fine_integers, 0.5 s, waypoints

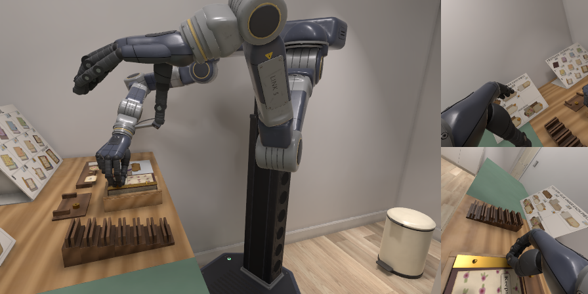R 502 -115 82, 9 8 -99, 78 61 12, 0, tips 25 47 120, 23 53 124, 7 56 125, -10 43 56, -22 42 51. L 600 178 337, 20 -45 -87, -73 52 -44, 96, tips 15 12 123, 21 -106 124, 4 -106 125, -13 -107 122, -28 -104 102. Base. Camera 782 567 371, -69 -67 -25, -70 71 2
50223,-11454,8163,13562,27750,1699,0,2540,4660,12027,2265,5271,12396,701,5620,12509,-1004,4325,5573,-2165,4166,5080,59961,17842,33741,13122,-27233,8023,9600,1503,1198,12309,2111,-10565,12424,396,-10618,12530,-1256,-10691,12154,-2814,-10437,10222,0,0,0

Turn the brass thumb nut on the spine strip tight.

50183,-11861,8074,13573,27728,1603,3211,1162,2012,12448,2361,6894,12558,665,6866,12568,-993,4130,6255,-2119,3958,5725,59890,17746,33787,13126,-27246,8005,9600,1501,1196,12309,2112,-10563,12425,396,-10616,12531,-1257,-10691,12154,-2815,-10435,10223,-21,-1,-5
